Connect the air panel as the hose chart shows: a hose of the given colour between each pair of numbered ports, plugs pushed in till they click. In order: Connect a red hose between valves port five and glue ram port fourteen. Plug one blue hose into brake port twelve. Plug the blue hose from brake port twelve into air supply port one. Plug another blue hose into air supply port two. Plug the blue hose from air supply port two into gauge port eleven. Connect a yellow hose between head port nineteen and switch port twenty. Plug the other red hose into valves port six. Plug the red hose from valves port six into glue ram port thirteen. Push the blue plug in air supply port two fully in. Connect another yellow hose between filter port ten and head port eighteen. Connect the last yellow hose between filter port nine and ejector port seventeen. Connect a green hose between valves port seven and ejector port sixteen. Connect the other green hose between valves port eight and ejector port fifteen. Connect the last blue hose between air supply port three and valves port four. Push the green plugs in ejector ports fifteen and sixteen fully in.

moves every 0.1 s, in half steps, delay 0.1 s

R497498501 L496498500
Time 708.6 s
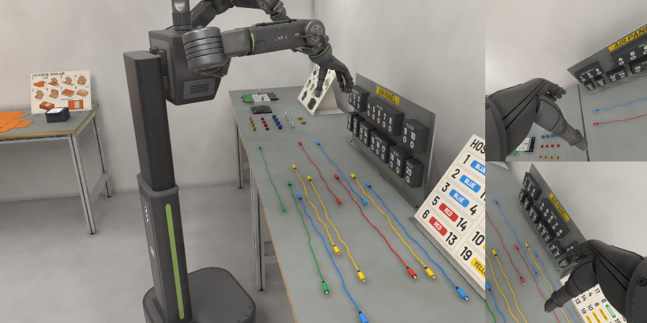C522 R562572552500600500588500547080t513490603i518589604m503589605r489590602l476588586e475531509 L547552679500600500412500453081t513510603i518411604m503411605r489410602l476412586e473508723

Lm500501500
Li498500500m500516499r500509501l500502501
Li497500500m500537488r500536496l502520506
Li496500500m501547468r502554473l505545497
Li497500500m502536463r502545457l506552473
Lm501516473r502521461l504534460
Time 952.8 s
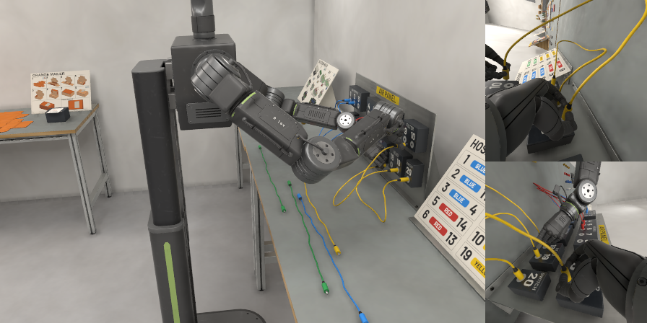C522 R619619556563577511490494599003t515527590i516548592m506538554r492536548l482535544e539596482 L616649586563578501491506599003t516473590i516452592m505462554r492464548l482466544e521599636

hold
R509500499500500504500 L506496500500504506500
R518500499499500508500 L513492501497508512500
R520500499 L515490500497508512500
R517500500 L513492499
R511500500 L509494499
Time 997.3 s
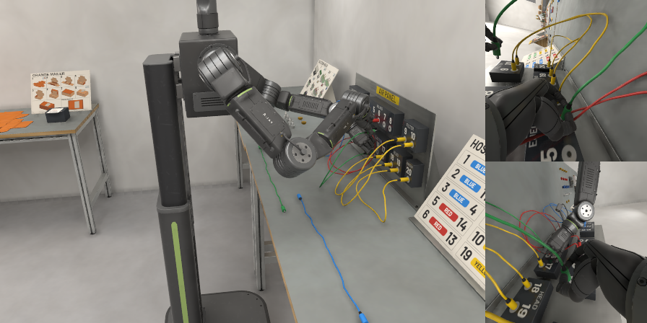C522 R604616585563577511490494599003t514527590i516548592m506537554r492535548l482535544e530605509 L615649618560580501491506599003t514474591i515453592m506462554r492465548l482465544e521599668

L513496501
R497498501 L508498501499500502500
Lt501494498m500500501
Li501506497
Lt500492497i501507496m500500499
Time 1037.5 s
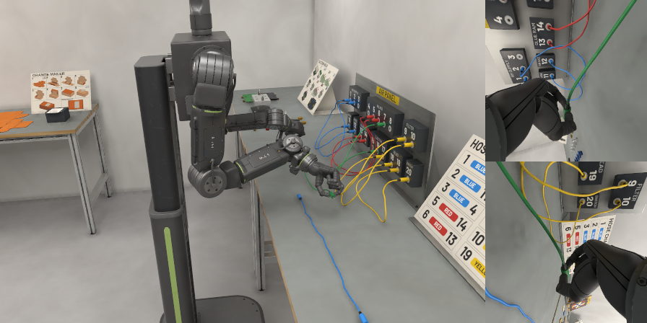C522 R564648530511567427599493509003t514527590i516548592m505537555r491535548l482535544e468625526 L551648671497567574401506490003t514473590i516452592m505462554r492465548l482465544e454620655

hold
hold
hold
hold
hold
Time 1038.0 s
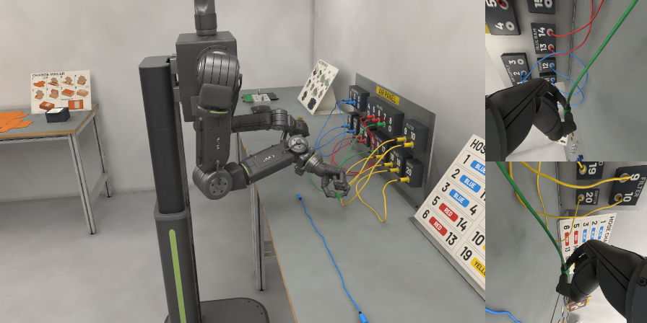C522 R566647528512567427599492509003t514527590i516548592m505537555r491535548l482535544e473625522 L554647669497568574401507490003t514473590i516452592m505462554r492465548l482465544e459620651

hold
hold
hold
hold
hold
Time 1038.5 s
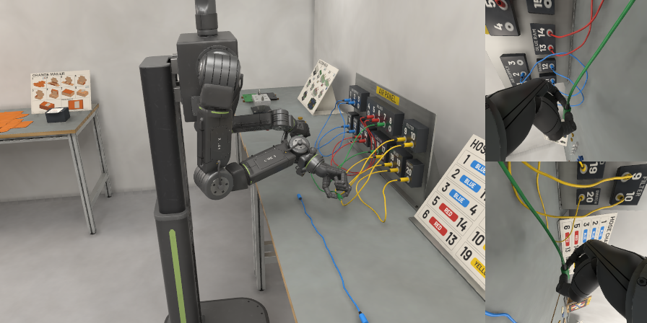C522 R567648528511567427599492509003t514527590i516548592m505537555r491535548l482535544e473625522 L554648668497568574401506490003t514473590i516452592m505462554r492465548l482465544e460620651

Lt499496498m500500501r500500501
hold
hold
hold
R500494506500494500500 L500496494500506500500
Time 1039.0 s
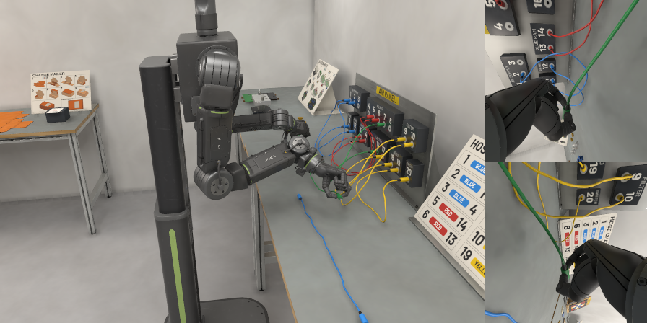C522 R567648528511567427599493509003t514527590i516548592m505537555r491535548l482535544e473625522 L554648668497568574401506490003t513473590i516452592m505462555r492465549l482465544e460620651

R504488517502486501500 L506494485500514500500
R511476532501474503500 L513492473497526501500
R516468545503464503500 L520490463497536503500
R519460553503456503500 L523488455497544503500
R520458558503452503500 L524488452497548503500t501496499
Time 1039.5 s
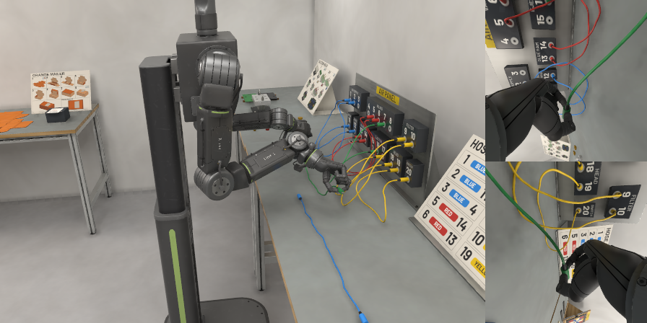C522 R569644534521568429597494523003t514527590i516548592m505537555r491535548l482535544e474625521 L557647664507568573400505504003t513473590i516452592m505462555r492465549l482465544e459619654

R521456560503450503500t500505498 L527486450495550502500t501495498i500505497m500500499r500499499
R521456560503450503500t500506497i501495497m500501499 L527486450495550502500t502494498i501506497l500500499
R523456561503450503500t500507497i501494497l500500499 L529486451495550502500t501493497m500500498
R523456559505450504500t501507496i501493496r500501499 L529486451495550502500t501492497i501507496r499500499
R523456559505450504500t501508496i501492496m500500499 L529484451494550504500i501508495
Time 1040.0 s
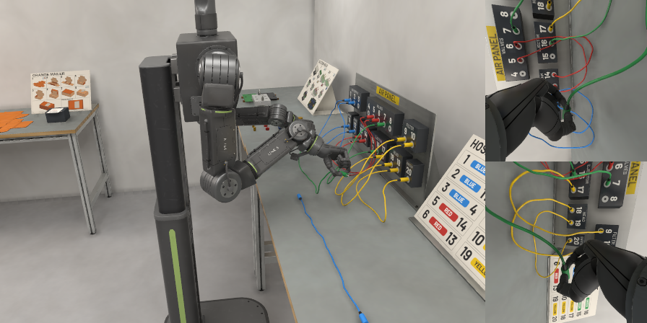C522 R575636546541570441585496553003t513527590i516548592m505538554r491535548l481535543e479626517 L564644655528570565407504536003t513473590i516452592m505462554r492464548l482465543e461614663

R523456559505450504500i501492495 L529484451494550504500l500499499
R523456561503448503500 L529484451494552504500t502492496
R523454559503448503500e574492472 L529486451495552502500
R523454559505448504500e590484459 L528486453495552502500
R523454559504450506500e597478458 L528486453495550502500
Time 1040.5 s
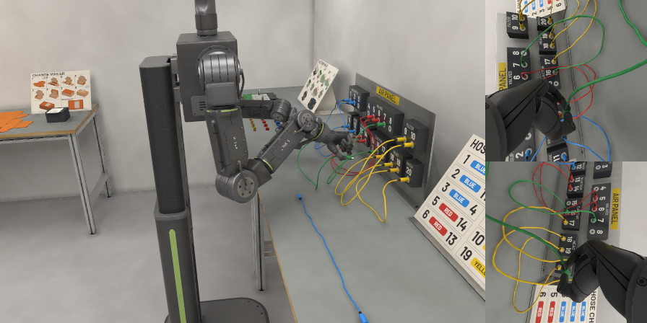C522 R580627559556572459562497579003t513527590i515548592m505538553r491536547l481535543e490625513 L570642645546573550425503566003t514473590i515452592m505462553r491464547l481465543e467608673

R526456558504450506500 L530484452496550505500
R526456558504450506500 L530484452496550505500
R526456558505450504500 L532484453494550504500
R525456560505450504500 L532486455494550504500
R531460560505450504500 L538490459494550504500
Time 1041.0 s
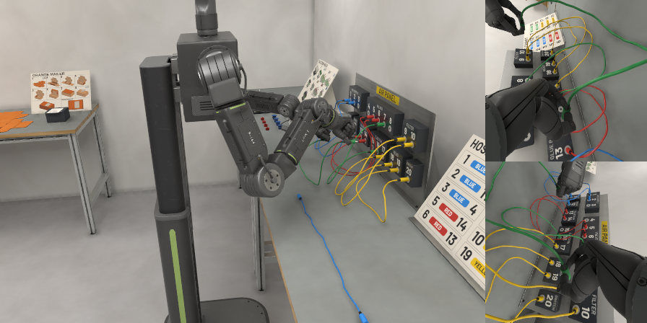C522 R586619572564574481532497595003t513527590i515548592m505538553r491536547l481535543e508620508 L577640634558576530451503587003t514473590i515452591m505462553r491464547l481465543e479599682

R540466560504452506500 L549496466495548502500
R559484563504456506500 L574510478495542502500
R577498566505462504500 L598524488495538502500
R591512568503466503500e588442527 L615534499497532503500
R595518565504470502500e592430523 L621536504497528501500
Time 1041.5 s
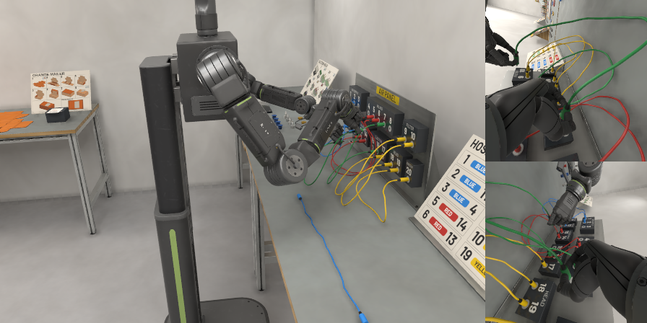C522 R596615586564577502502496600003t513527590i515548592m505538553r491536547l481535543e524613510 L590642628562578509479505598003t514473590i515452591m505462553r491464547l481465543e496590685

R590518554504478502500e584430521 L611532504498522499500
R578516541e567440527 L592526501
R558510526502494501500e543460528 L563518500499508497500
R537504515 L539510499
R520502508 L522506500
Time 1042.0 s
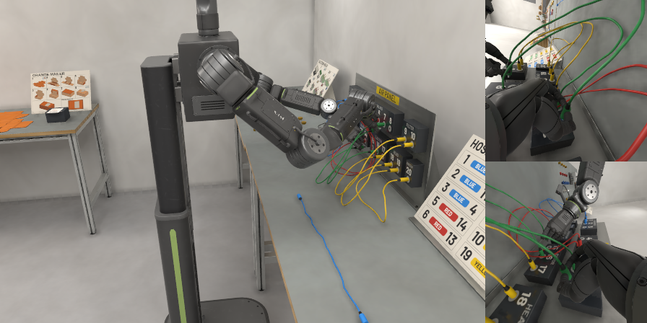C522 R612619596562577510490495599003t513527590i515548592m505538553r491536547l481535543e539601515 L609648630562578501491506599003t514473589i515452591m505462553r491464547l481465543e513592673

R511500505t501507497i501493497 L513502499t501495498i501505498
Rt501504498i501496498 Lt500497499i500503499
Rt501503499 Lm500500501l501501501
Rm500500501r500500501l501500501 Lr500500501
hold
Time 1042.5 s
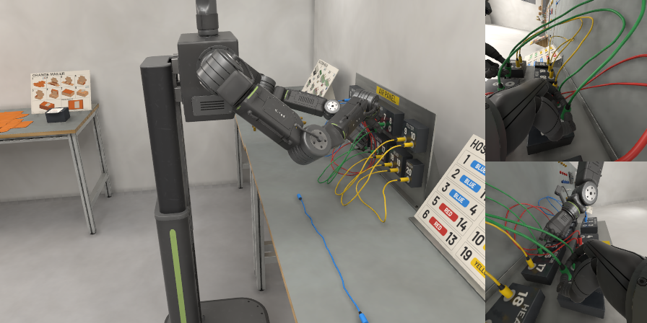C522 R615619597562577511490495599003t513527590i516548592m505538553r491536547l481535543e540600518 L612649630563578501491506599003t514473590i515452592m505462553r491464547l482465543e516593670

Rr500499501
hold
R501498498 L498498499
R512502498502504496500 L506496500500500504500
R522504498502506494500 L513494501500500506500
R526504500500506494500 L515494500500500506500
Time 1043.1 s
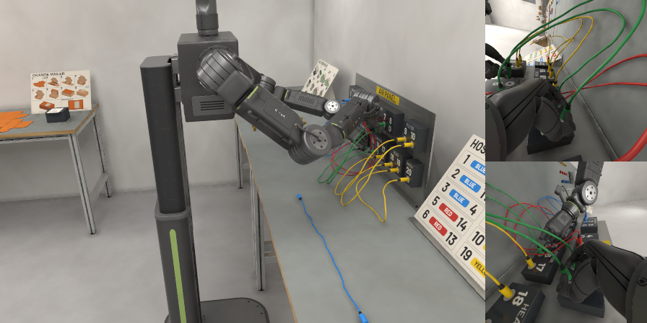C522 R615619597563577511490494599003t514527590i516548592m505538554r491535548l482535544e541600518 L612649630563578501491506599003t514473590i515452592m505462554r491464548l482466544e516593670

R522502498 L515496500
R517498500 L513496501t501496499i501505498m500500501l500500501
R513498499501502498500 L511496500499500502500
hold
hold
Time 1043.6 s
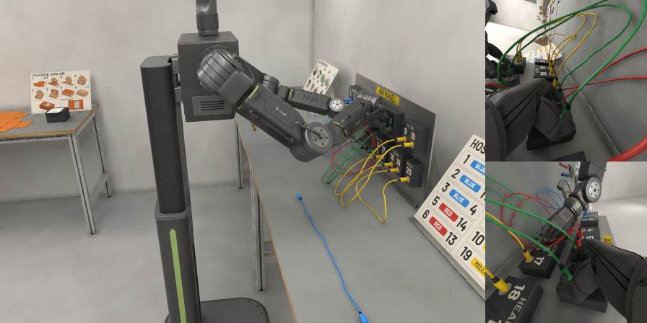C522 R620620597565576509493494600003t514527590i516548592m505538554r491535548l482535544e542598520 L615649630560580500491507599003t514473590i515452592m505463554r491464548l482466544e519593667

Rt500505498 L503498499
Rt500506498i501495498r500501499
Rt500507497i501494497m500500499l500500499
Ri501493497 Lt501494498i501506497m500500499l501500499
Rt500510495i501491495 Lt501492497i501508496
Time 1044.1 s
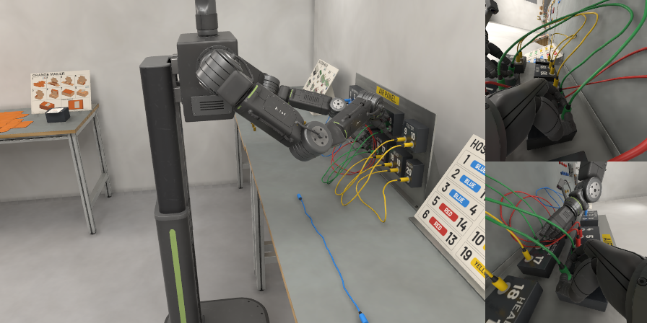C522 R620620597565575509493494600003t514527590i516548592m505538554r491536548l482535544e542598520 L616649630560580500491507599003t514473590i516452592m505463555r491464548l481465544e520593666

Rt502517491i503485490m500500501 Lt502486494i503513492
Rt503521488i504481486 Lt503480489i505518487
Rm500501500 Lt503479488i505520485r500500499
Rt503521487i505480486m500500499 Lt503479487
Li505521484m500500499l500499499
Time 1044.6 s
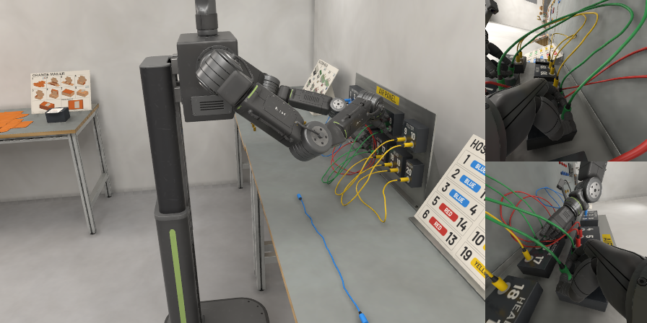C522 R620620597565575509493494600003t514527590i515548592m505538554r491536548l482535543e542598520 L616649630560580500491507599003t514473590i515452592m505463554r491464548l482466543e520593666

Rr500500499 Lr500499499
R502492496
R503488497 L503500499
R506486496 L504500500
R509488495 L506498500
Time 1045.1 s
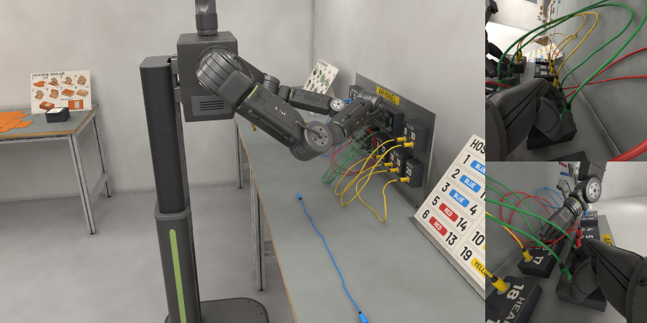C522 R620619597565575509493494600002t515528590i515548592m505538553r491536547l482535543e542598520 L616649630560580500491507599002t514472590i515452592m505463553r491464547l482465543e520593666

R511492494 L508498501
R513494495 L512498503
R513496495t501521487i505479484l500501500 L512498503
R516496493 L514498502
R516498493 L516498502
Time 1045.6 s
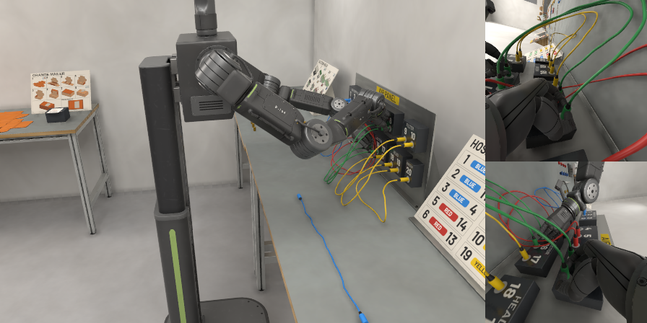C522 R621618597565575509493494600002t516528590i515548593m505538553r491536547l482535543e543597521 L617649630560580500491507599002t514472590i516452592m505463553r491464547l482465543e521593665

R517498494 L518498503
R519498495 L518498503
R521498496 L518500503
hold
R519498495 L516500502502498501500
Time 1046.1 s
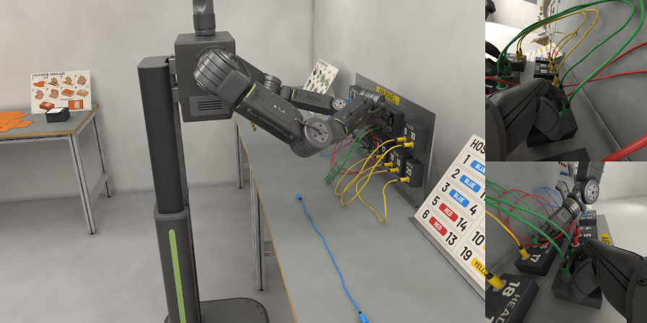C522 R622618597566575509493494600002t516528590i516548593m505538553r492536547l482535542e543596521 L618649631560580500492507599002t515472590i516452593m505463553r491464547l482465542e523593663

R512500496 L508500501
R504500495 L501500498
R503500497 L499500497
hold
hold
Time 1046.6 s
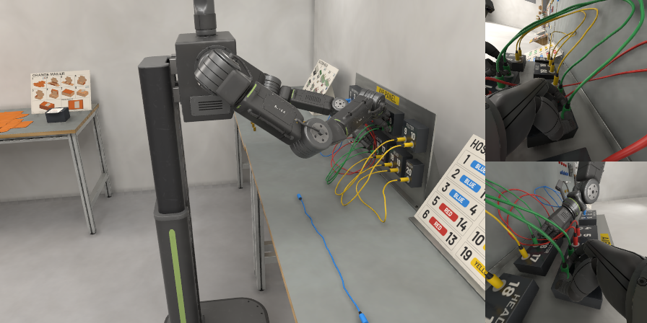C522 R622618597566575509493494600002t517528590i516548593m505538553r492536547l482535542e543597521 L618649631561580500491506599002t515472590i516452593m505463553r491464547l482465542e522593664

hold
hold
Rt500511494i502488493
Rt500501500i500499500
Rt500499500i500501500
Rt500498500i500502500
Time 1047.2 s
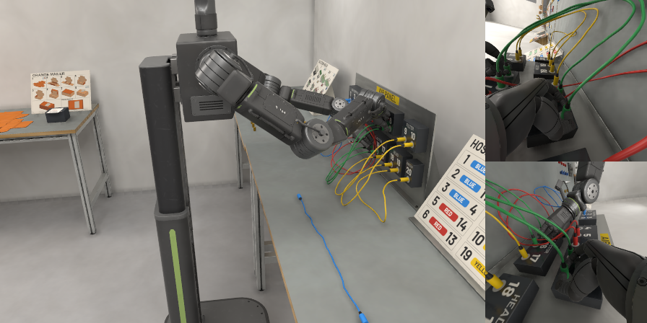C522 R622618597566575509493494600002t517528590i516548593m505538553r492536547l482535542e543597521 L618649631560580500491506599002t514472590i515452593m505463553r491464547l482465542e522593664

Rt500498500i500502500
Rt500497500i499503500
Rt498493500i498509499m500499504r500499503l500498502
Rt498495500i498507499m500500505l500498505
Rt498498500m500500505r500498506
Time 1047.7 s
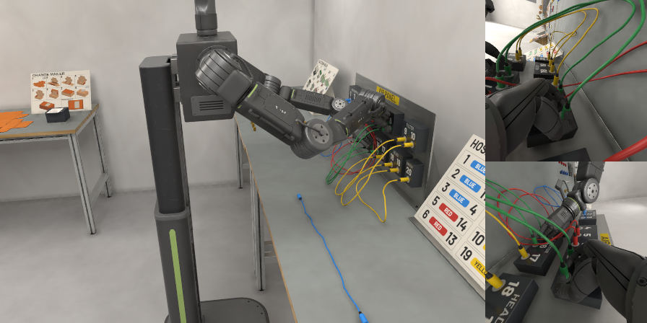C522 R622618597566575509493494600012t516522590i515555593m505537555r492535548l482534543e543597521 L618649631560580500491506599002t514472590i515452593m505463553r491464547l482465542e522593664

Rm500500505l499500507
Rm500499504r500500503l499500508
Rm500499504r500500503l499500507
Ri500499499l499500506
Rm500500501l498501504
Rl498501504
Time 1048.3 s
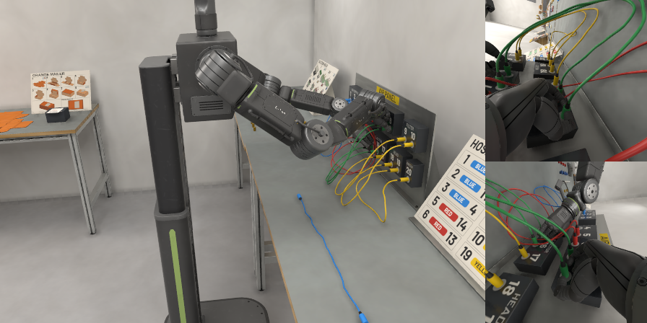C522 R622618597566574509493494600013t514521590i514558592m505536562r492534554l483532551e543597520 L618649630560580501491506599002t514472590i515452593m505463553r491464547l482465542e522593664

Rl498501503
hold
R502502501498500504500l499501501
R497502501498498506500
R493502501497496507500l499501500
R491502501499494508500
R489502500
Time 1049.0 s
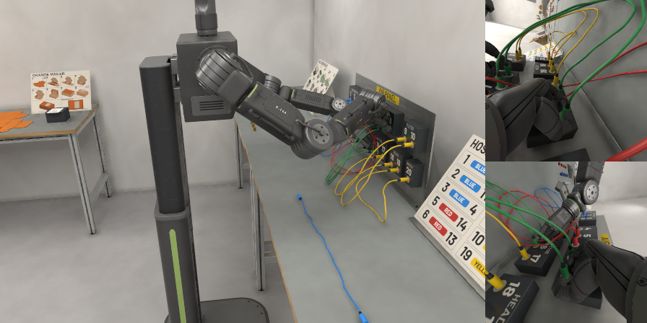C522 R621618597565575510492494599012t514521590i514557591m505536562r492534555l481533553e543597520 L618649630560580501491506599002t514472590i515452593m505463553r491464547l482465542e521593664

Rl500501499
R494500498499498502500l501500498
hold
Rl502499498
R498498499
hold
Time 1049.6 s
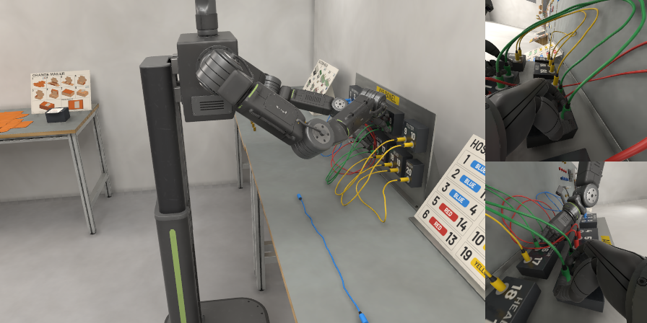C522 R620619597563577511490494599012t514521590i514557591m505536562r492534555l481533552e543596520 L618649630560580501491506599002t514472590i515452593m505463553r491464547l482465542e521593665

Rt500505500i500495500
hold
hold
Ri500495500
Rt500497500i501495500
hold
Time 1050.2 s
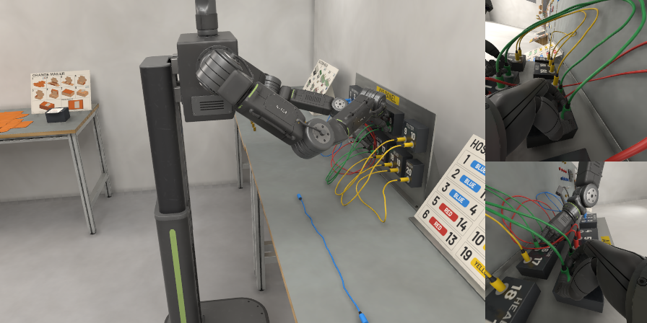C522 R620618597563577511490494599006t514526591i515552591m505536562r492534555l482533550e543596520 L618649630560580501491506599002t514472590i515452593m505463553r491464547l482465542e521593665

Ri501495500
Ri500495500
Rt500504498i500497498
Rt501512495i502491493m500500498r500500498l500500498
Rt502520490i503485488m500500497
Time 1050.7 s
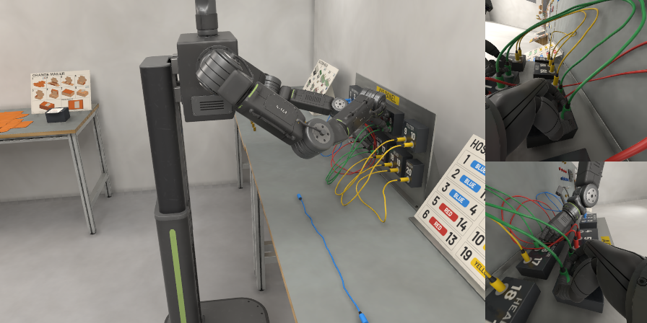C522 R620618597563577511490494599005t514523590i516546592m505536562r492534555l482533550e543596520 L618649630560580501491506599002t514472590i515452593m505463553r491464547l482465542e521593664

Rt502520489i504483486r500500497l501500498
Rt503521488i505481485m500500497l501500498
Ri504480485m500500497r500500498
Rr500500498l500500498
Rm500500497r500500498l500500498
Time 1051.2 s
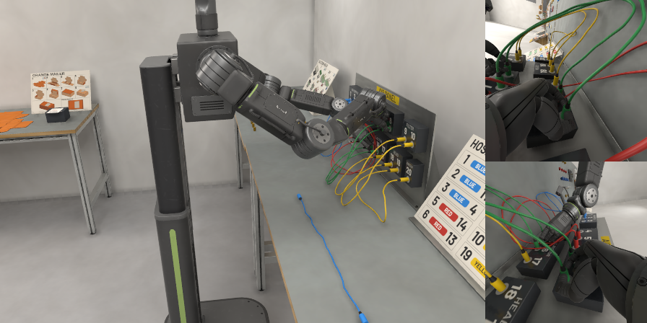C522 R620618597563577511490494599003t515526591i516547592m506536558r492534552l483533547e543596520 L618649630560580501491506599002t514472590i515452593m505463553r491464547l482465542e521593664

hold
Rt502521487m500500497r500500498l500500498
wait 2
R502498496m500501499r500501499l500501499
R504498495
R506498496
R509498495
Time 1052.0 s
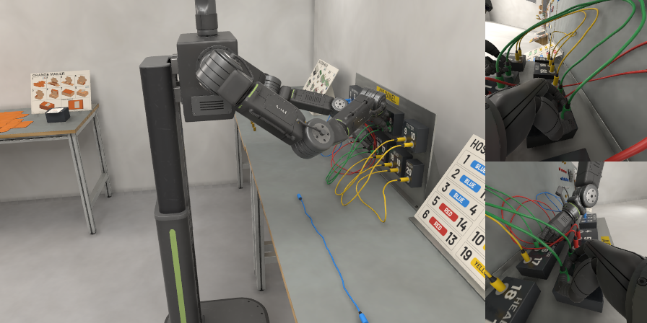C522 R620618597563577511490494599003t515526591i516547592m506537553r492534548l482534544e543596520 L618649630560580501491506599002t514472590i515452593m505463553r491464547l482465542e521593664

R510498496r499501499l500501499
R513498495
R515498495
R515498495
R515500495
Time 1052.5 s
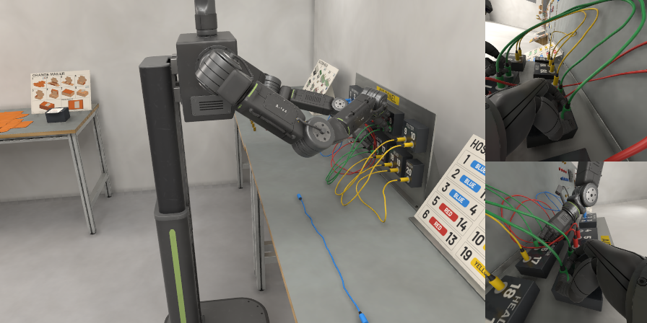C522 R621618597563577511489494599003t516526591i516547592m506537553r491535547l482535543e544596521 L618649631560580501491506599002t514472590i515452593m505463553r491464547l482465542e522593664

R515500495
hold
R510500496
R502502496
R497502497
hold
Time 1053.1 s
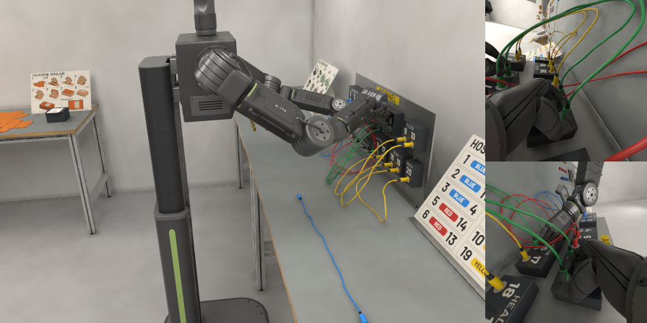C522 R621618597563577511489495599003t517526590i516547592m506537553r491535547l482535543e544595521 L618649631560580501491506599002t514472590i515452593m505463553r491464547l482465542e522593664

hold
hold
hold
Rt500511494i502489493 Lt502489495i502512493
Rt501500500i500499500 Lt501500500i500501500
Rt500499500i500501500 Lt500501500i500499500
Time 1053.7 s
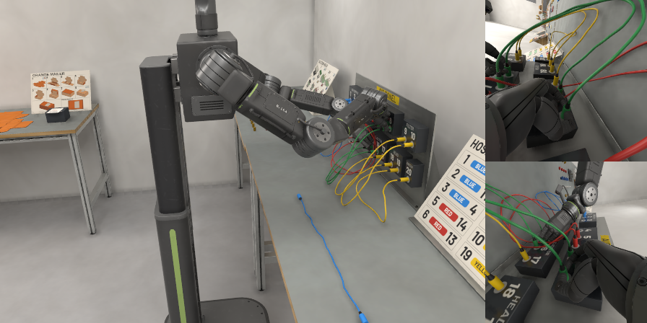C522 R621618597563577511490494599003t516526591i516547593m506537553r491535547l482535543e544596521 L618649630560580501491506599002t514472590i516452593m505463553r491464547l482465542e521593664

Rt500498500i499502500 Lt500502500i499498500
Rt500497500i500502500 Lt499502500i499498500
Rt500497500i500503500 Lt500503500i500497500
Rt499493501i499510499m500499503r500499503l500500502 Lt500508500i499491498m500501504r500502502l500502502
Rt499497500i499508499m500500505l500499503 Lt500506500i499493498m500501506r500501502l500502505
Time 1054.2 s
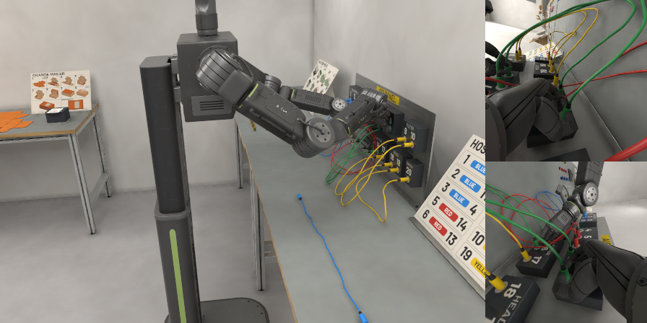C522 R621618597563577511490494599008t516523591i515550593m506537553r491535547l482535543e544596520 L618649630560580501491506599006t514475590i515449593m505463553r491464547l482465542e521593664

Rt499499500m500500505r500498504l501498505 Lt500502500m500501507r500502505l500502505
Rt499502499m500500505r500499505l501499506 Lm500500505r500501503l500501508
R496494498m500500505r500500504l500500506 L499494497m500500504l500500507
R491488496t499501500l500500506 L493486497r500501503l499500507
R478478491r500500502 L478472500l499499505
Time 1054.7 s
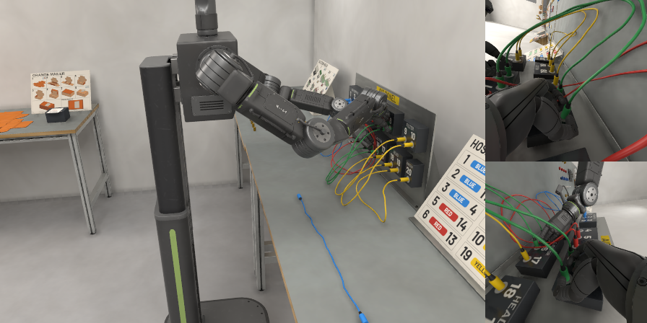C522 R621618597563577511490494599013t515521590i514558592m506537560r491533554l482533549e544596520 L617649631561580500491506599013t514479590i514442591m505464561r492466552l483468549e521593665

R457468483500504500500r500500501 L459454505499496502500r500500502
R434462471500508500500l500500499e483516448 L431438515500494500500r500500501
R413464458500512500500l500501498 L408428525500490500500r500500501l500500497
R402472443500514500500 L393428530501486498500r500500501
R398486432498518499500l500500498 L385436527501480498500l501501497
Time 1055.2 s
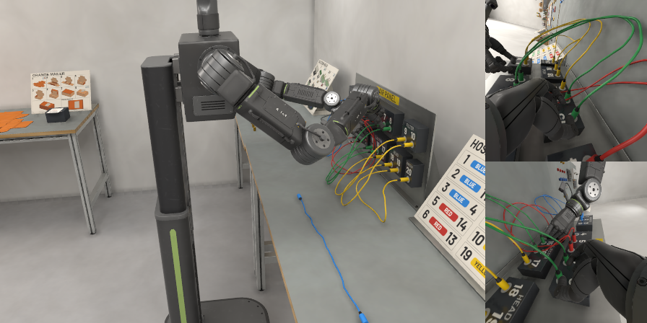C522 R613613593563577509493495600013t514521591i514558592m506537562r491534555l482533552e541599513 L610640633560580503488506599013t514479590i514442591m505464562r492467555l482467553e513588676

R401504421498524499500 L387456517503476499500l501500499
R403524411498530499500 L390478505503470499500
R406538401499534497500 L394496496503468499500
R406546397499536497500 L396504490501466498500
R407548395497536497500 L398508486502464496500
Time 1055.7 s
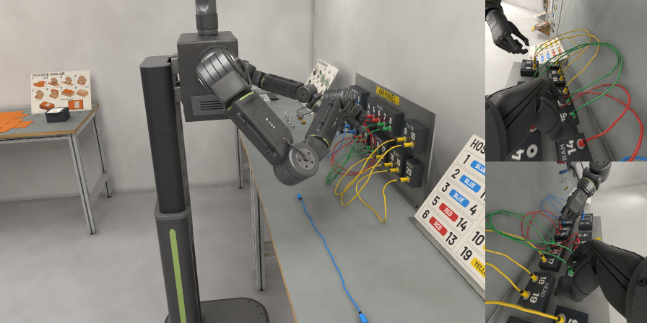C522 R594614578565576498509495599013t514521591i514558592m506537562r491534555l482533550e528607498 L588633637559579515471504596013t514479590i514442591m505464562r492467555l482467550e495581691

R409548396497536497500e380532434 L401508488502462496500
R419550398497538497500 L412512492504460495500
R438550397497542497500 L431514494504458495500
R462552398497544497500 L454520496504454495500
R483552398495548496500 L477524499506450496500
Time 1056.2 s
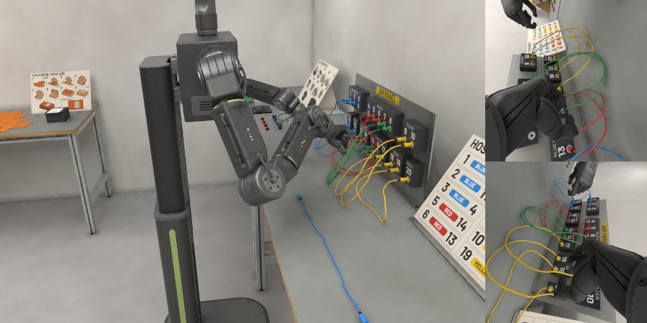C522 R577623557564574481534495594013t514521591i514558592m506537562r491534555l482533550e505613484 L569635636555577531448503585013t514479590i514442591m505464562r492467555l482467551e480587691

R499552396495550496500 L491528501506448496500
R507552397495550496500 L498528499507448494500
R509552398495550496500 L500530500507448494500
R509552398495550496500 L500530500506448496500
R509552398495552496500 L500532500508446497500
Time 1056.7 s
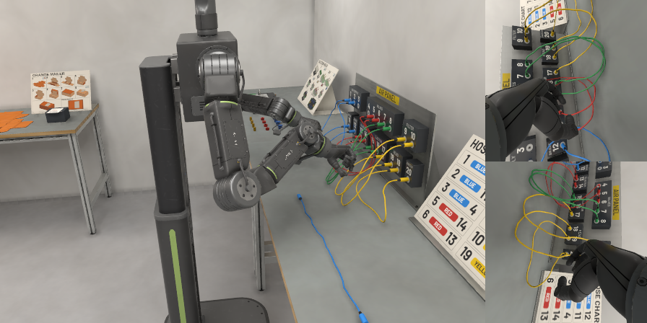C522 R577633537556573460562496579013t514521591i514558592m506537562r491534555l482533550e490614481 L567640636544575550422503563013t514479590i514442591m505464562r492467555l482467551e475602680

R510552396495552496500 L501532498508448497500
R510554396495552496500 L503532499506448496500
R510554396495550496500 L503530499506448496500e500564394
R512554397496550494500 L503532499506448496500e492564376
R516554398496550494500 L503538499506448496500e488560361
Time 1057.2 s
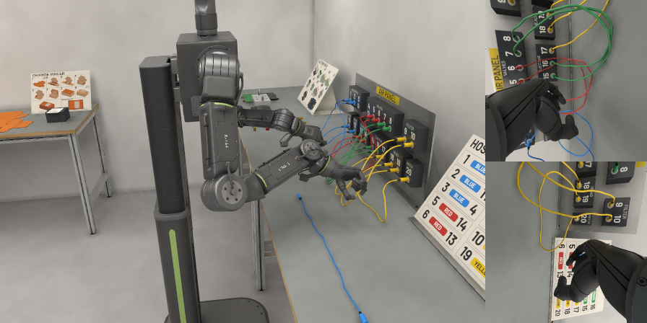C522 R579643516541570442584495553013t514521591i514558592m506537562r491534555l482533550e482617483 L567646638525571565405504532013t514479590i514442591m505464562r492467555l482467551e475615663

R520556398496550494500 L503546499508450497500e493550359
R527558401495550496500 L502554501507450499500e503536365
R528554414497544497500 L501552498505456498500e511524388
R523542434499534497500 L501542498504466500500e515514420
R516528457499524497500 L502530496503478499500
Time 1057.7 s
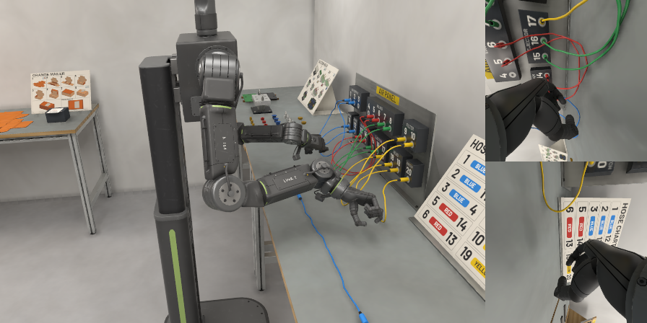C522 R583654496521568430597493523013t514521591i514558592m506537562r491534555l482533550e483620490 L567655639502569573400506498013t514479590i514442591m505464562r492466555l482467551e474624638

R506516474 L501518498
R503508488498508499500 L499510497500494500500
hold
R499500497
hold
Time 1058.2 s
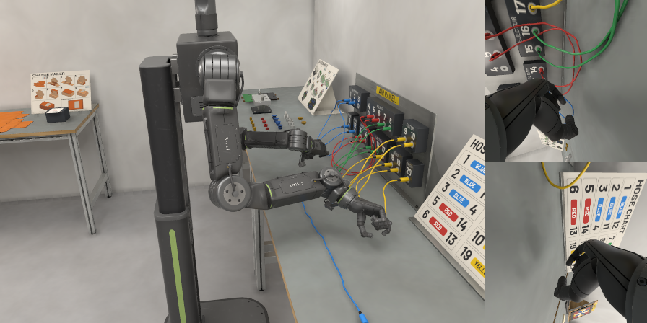C522 R585658490514567427599492512013t514521591i514558592m506537562r491534555l482533550e486621492 L567659638495568573401506487013t514479590i514442591m505464562r492467555l482467551e476625632

hold
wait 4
R498498504 L498498504
hold
hold
hold
